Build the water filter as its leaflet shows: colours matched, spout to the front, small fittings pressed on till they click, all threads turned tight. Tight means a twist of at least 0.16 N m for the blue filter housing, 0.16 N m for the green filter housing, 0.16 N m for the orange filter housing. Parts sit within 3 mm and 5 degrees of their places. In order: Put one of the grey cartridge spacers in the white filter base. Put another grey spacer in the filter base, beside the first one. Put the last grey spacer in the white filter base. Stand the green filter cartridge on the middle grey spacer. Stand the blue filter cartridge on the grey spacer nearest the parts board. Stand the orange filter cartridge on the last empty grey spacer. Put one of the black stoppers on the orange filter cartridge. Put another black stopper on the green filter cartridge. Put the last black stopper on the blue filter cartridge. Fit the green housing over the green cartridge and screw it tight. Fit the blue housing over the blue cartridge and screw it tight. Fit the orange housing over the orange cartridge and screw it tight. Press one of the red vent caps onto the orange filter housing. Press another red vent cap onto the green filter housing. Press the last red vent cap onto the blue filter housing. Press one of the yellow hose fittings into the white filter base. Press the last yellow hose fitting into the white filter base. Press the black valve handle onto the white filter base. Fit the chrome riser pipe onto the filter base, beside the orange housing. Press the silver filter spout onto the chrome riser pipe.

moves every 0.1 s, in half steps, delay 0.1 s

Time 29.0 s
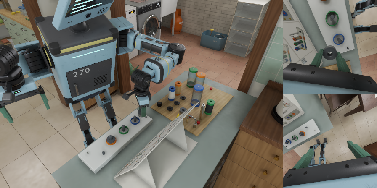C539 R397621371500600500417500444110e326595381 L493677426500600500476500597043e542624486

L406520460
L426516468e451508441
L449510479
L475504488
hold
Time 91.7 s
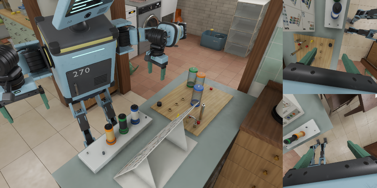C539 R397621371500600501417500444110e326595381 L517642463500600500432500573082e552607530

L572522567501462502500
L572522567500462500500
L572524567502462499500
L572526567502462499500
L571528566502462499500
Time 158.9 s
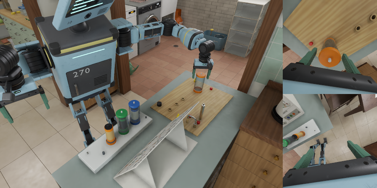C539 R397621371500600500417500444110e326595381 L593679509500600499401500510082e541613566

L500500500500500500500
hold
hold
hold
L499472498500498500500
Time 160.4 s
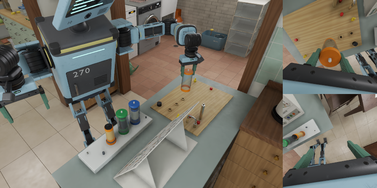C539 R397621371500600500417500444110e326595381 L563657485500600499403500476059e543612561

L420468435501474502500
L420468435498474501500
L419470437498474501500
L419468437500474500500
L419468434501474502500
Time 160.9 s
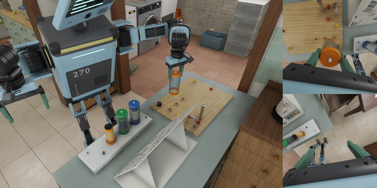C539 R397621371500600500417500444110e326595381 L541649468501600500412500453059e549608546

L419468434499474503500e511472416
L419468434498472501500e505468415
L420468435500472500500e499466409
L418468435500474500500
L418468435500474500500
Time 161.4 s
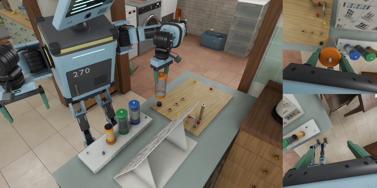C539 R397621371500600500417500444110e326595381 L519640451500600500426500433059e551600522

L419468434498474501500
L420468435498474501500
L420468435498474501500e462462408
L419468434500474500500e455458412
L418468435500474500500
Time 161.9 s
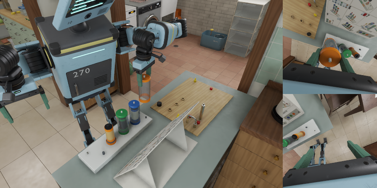C539 R397621371500600500417500444110e326595381 L497632433500600500444500417059e545592496

L418468435498474501500
L420470435498474501500
L420472435500474500500
L418476435499474498500e426472429
L417490433497474499500e421476433
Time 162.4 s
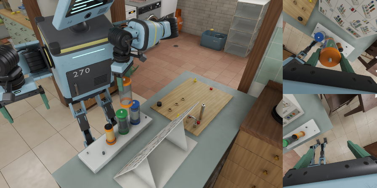C539 R397621371500600500417500444110e326595381 L475624416500600501466501406059e529583474

L418506435498474501500e424486440
L429536441500476500500
L444560453500480500500
L468566474498486501500
L488552489498492501500
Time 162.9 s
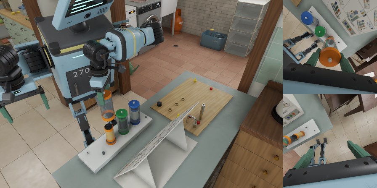C539 R397621371500600500417500444110e326595381 L456632401500600501486501401059e510582458

L499528498498496501500
hold
hold
hold
L501516502
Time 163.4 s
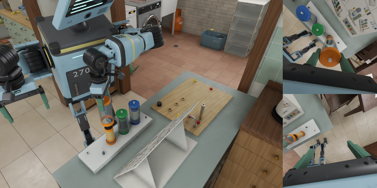C539 R397621371500600500417500444110e326595381 L455637400500600500489500401059e510586456

L503536501502500499500
L502568499
L499592498e505542489
L498600501e506544491
L500592500e504544492
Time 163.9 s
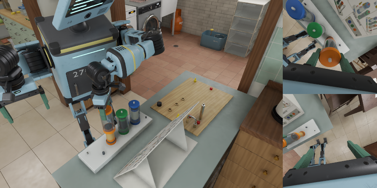C539 R397621371500600501417500444110e326595381 L456653400500600501489501401059e510592454

L500576500e503540493
L500562500e501532494
L500542500e501522497
L500526500500508500500e502514499
L500512500500544500500e503512501
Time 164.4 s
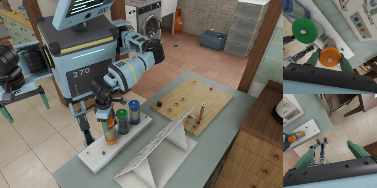C539 R397621371500600500417500444110e326595381 L456670400500600501489501401059e511602453

L501506502500584500500e503510501
L502504499501604502500
L502504499501608502500
L502504499501610502500e502510499
L502504499500610500500
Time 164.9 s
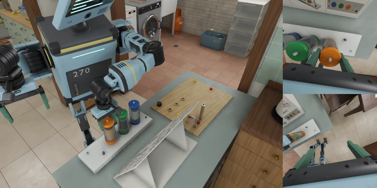C539 R397621371500600500417500444110e326595381 L455671400500600500421500439059e511605453

L502504499500608500500
L502504499501608502500e500508500
L502504499501610502500
L502504499500610500500
L502504499501610502500
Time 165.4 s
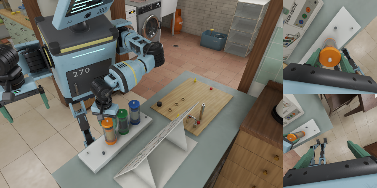C539 R397621371500600500417500444110e326595381 L455671400500600500406500534059e512606453

L502504499501610502500e503506501
L502502499501610502500
L500502500500608500500
L500502500502608499500e499506498
L500502500503610501500
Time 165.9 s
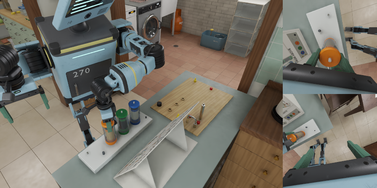C539 R397621371500600500417500444110e326595381 L456671400500600500477500597059e512608453

L500502500502610499500e500504500
L500502500502610499500
L500502500502610499500e497502499
L500502500502608499500
L500502500502608499500
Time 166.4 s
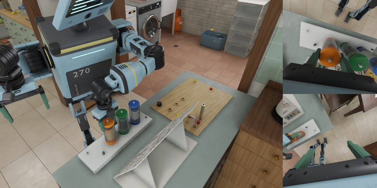C539 R397621371500600500417500444110e326595381 L456671400500600500570500571059e512610453

L501502502502608499500e500502500
L501502502502608499500
L501500502502608499500
L501500502502608499500e499500498
L501502502502602499510
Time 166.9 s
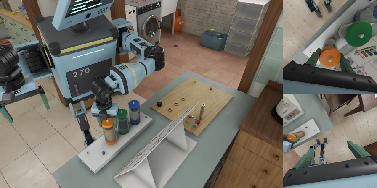C539 R397621371500600500417500444110e326595381 L455671400499600500598501480059e512611453

L503500501502564499509
L502500499500524500500
hold
hold
hold
L500500500500456500500
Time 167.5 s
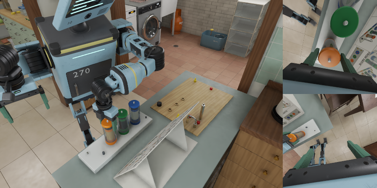C539 R397621371500600500417500444110e326595381 L456671400500600500583500444068e513611453

L500500500500412500500e497494499
L500500500500396500500
L500498500500394500500
L498502501500394500500e499496498
L500500500500394500500
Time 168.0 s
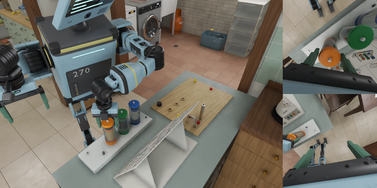C539 R397621371500600500417500444110e326595381 L456671400500600500599500511068e512611453

L500500500500394500500
L500500500502394499500e497494499
L500500500502394499500
L500500500499394498500
L500500500500394500500e500494500
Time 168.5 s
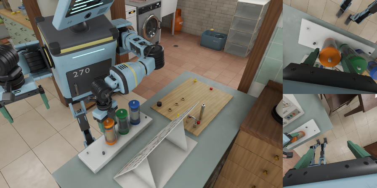C539 R397621371500600500417500444110e326595381 L456671400500600501547499589068e512609453

L500500500500394500500
L500500500500392500500
L498502501500394500500e499494498
L500500500500394500500
L500498500502394499500
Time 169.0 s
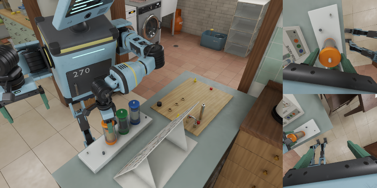C539 R397621371500600500417500444110e326595381 L456671400500600500452499588068e512608453

L502498499502394499500e497492499
L500500500500394500500
L500500500499394498500
L500502500500394500500e500494500
L500500500500394500500
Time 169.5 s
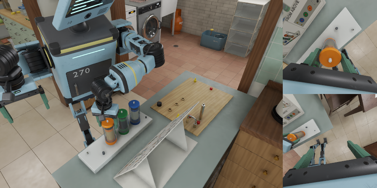C539 R397621371500600500417500444110e326595381 L456671400500600501400500509068e512607453

L500500500500394500500
L500500500500394500500e497490499
L500500500500408500482
L500498500500482500500
L500502500500560500500
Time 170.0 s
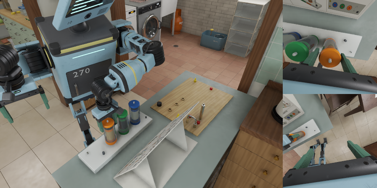C539 R397621371500600500417500444110e326595381 L456671400500600500434500425067e511604453

L500502500500598500500e500506500
L500502500500606500500
L501502502500608500500
L501502502500606500500e503506501
L501502502500606500500
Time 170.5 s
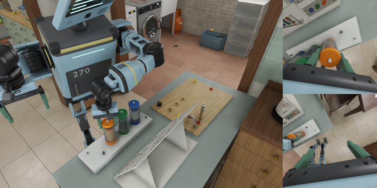C539 R397621371500600500417500444110e326595381 L455671400500600500400500492058e512606453

L501502502500606500500
L501502502501606502500e503506501
L503502501501606502500
L503502501501606502500
L503502501501606502500e501504502
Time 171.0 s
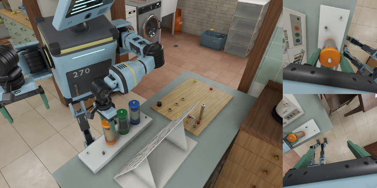C539 R397621371500600501417500444110e326596381 L455671400500600500438500578058e512608452

L503502501501606502500
L503502501501606502500
L503502501503606501500
L503502501503606501500e500502500
L504502499503606501500
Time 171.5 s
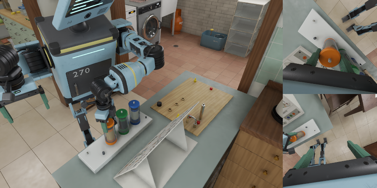C539 R397621371500600500417500444110e326595381 L455671400500600500531500595058e512610453

L504502499503606501500
L503502498503606501500
L503502498503606501500e499500498
L503502498502606499500
L502502499502606499500
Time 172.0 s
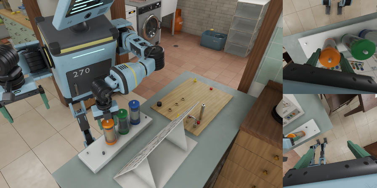C539 R397621371500600500417500444110e326595381 L455672400499600500596501527058e512610453

L502502499502606499500
L502502499502600499510e497498499
L501502497502562499500
L501500497500522500500
L500502500500504500500
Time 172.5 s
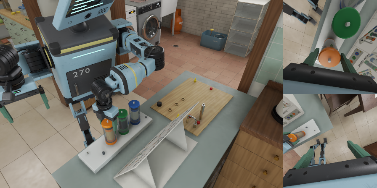C539 R397621371500600500417500444110e326595381 L456672400500600500584500446068e512611453

hold
hold
hold
L500500500500456500500
L500500500500412500500
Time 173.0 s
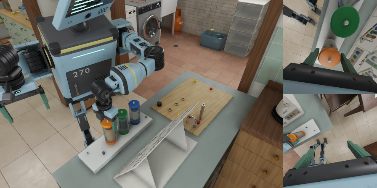C539 R397621371500600500417500444110e326595381 L456672400500600500585500447068e512611453

L500500500500394500500e500494500
L500500500500394500500
L500498500500394500500
L500500500500394500500e500496500
L500500500500394500500
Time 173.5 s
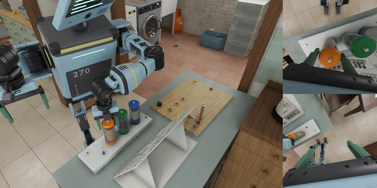C539 R397621371500600500417500444110e326595381 L456672400500600500592500539068e512611453

L500500500502394499500
L500500500502394499500e497494499
L500500500500394500500
L500498500499394498500
L500500500500394500500e500494500
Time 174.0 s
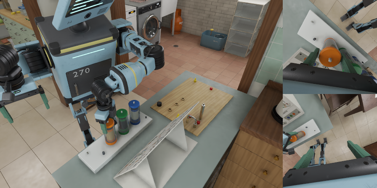C539 R397621371500600500417500444110e326595381 L456672400500600501519500598068e512609453

L500500500500394500500
L500500500500394500500
L498502501500394500500e499494498
L500500500500394500500
L500500500502394499500
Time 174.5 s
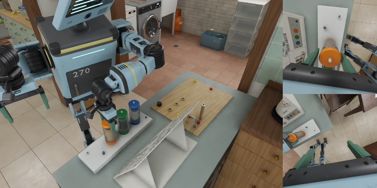C539 R397621371500600501417500444110e326595381 L456672400500600500429500570068e512608453

L500498500502392499500e497492499
L500500500500394500500
L500500500499394498500
L500502500500394500500e497492499
L500500500500394500500
